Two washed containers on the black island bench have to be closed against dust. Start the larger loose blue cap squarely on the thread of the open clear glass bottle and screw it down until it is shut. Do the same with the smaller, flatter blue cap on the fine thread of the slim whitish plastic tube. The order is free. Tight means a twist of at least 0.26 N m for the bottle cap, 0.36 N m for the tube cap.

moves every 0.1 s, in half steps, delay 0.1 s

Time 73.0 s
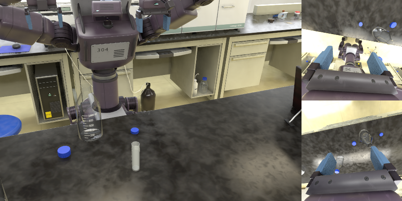C528 R407556501500600500594500534094e331543521 L507557502500600501406501467094e563530564

hold
R502510496e504520483 L501510497e510528482
R503528491503500501500e511554457 L502532492503500501500e522580450
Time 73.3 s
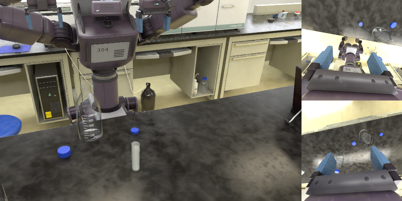C528 R407556501500600500594500534094e331543521 L507557502500600501406501467094e563530564

R505550485506500501500e515588435 L505558485506500501500e533628422
R505562485e510586449 L506568484506500501500e531644416
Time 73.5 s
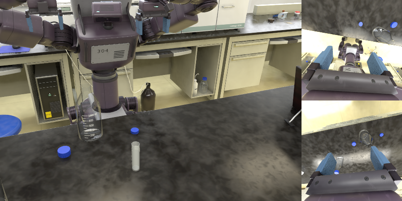C528 R408560500500600501594500534094e331548518 L507561501500600502406501467094e565537560

R501562494504500502500e500564471 L501560494e525634424
R497550507501502502500e497548485 L497538509e516592447
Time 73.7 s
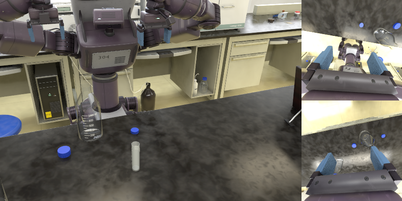C528 R409568497499600503594500534094e333558511 L508569498500600504406501467094e568553551

R500544504500500500500e499548484 L496532512e513558468
R507554486504500500500e506556472 L497532507500500500500e513540480
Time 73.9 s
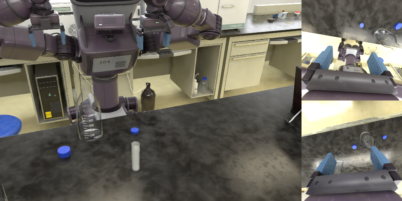C528 R408572499498600504594500534094e333563510 L507572500500600502406501467094e570563545

R509552477508500502500e514560462 L496522505498500501500e509532480
R506528487e510538475 L495500510497500499500
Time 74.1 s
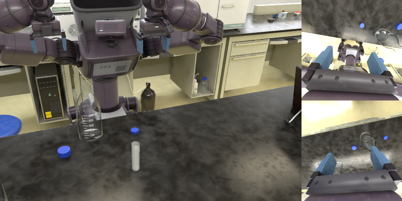C528 R409578497498600506594500534094e333569507 L507576500500600502406501467094e572568542

R500504500 L497490509
R499496506 L498490508497500499500
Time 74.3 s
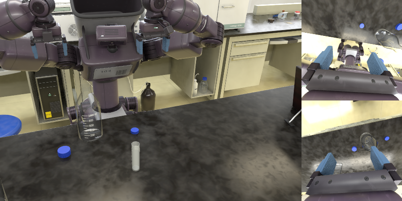C528 R410580495498600507594500534094e335574504 L507576501500600501406501467094e572570541

hold
hold
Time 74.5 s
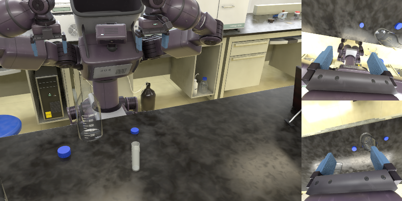C528 R409579497498600506594500534094e334573504 L506574503500600500406500467094e572569541

L495528492503466501466
R500500500501500497474 L487542494500432500500
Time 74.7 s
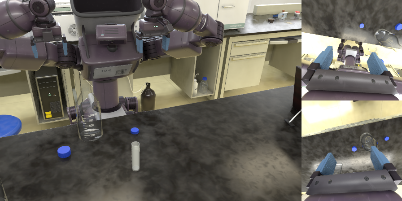C528 R410581495498600507594500534094e334573504 L507576501500600501406500465094e572569541

R513512487503508491500 L483558492500412500500e507500507
R529530464509520485500e500522486 L486566485501406502500
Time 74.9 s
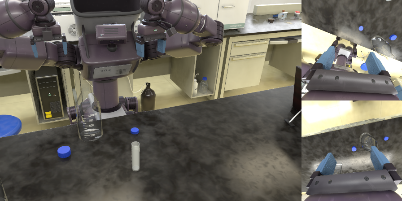C528 R410580496499600507594498534094e334573504 L505581501500600500421500439078e572570541

R546544446515532476500e505532478 L484566486501404502500
R559554433523540469500 L485564488498402501500
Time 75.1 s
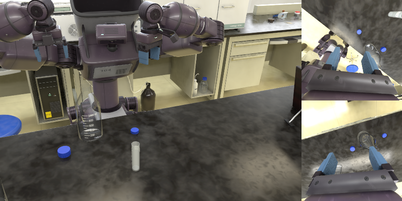C528 R413584492506599511596492526080e334575503 L503588499500600501446501416060e573570542

R565560424528544465500 L484562489498402501500
R570562421531546463500 L485562491501402502500
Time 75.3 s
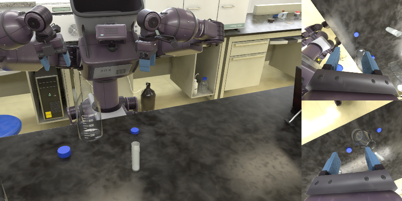C528 R420590484519596518597479509068e335578501 L502595498500600500478500402060e573570542

R571564418537546464500 L485564488501402502500e497504495
R570564417539546465500 L484564486500402500500e497502495
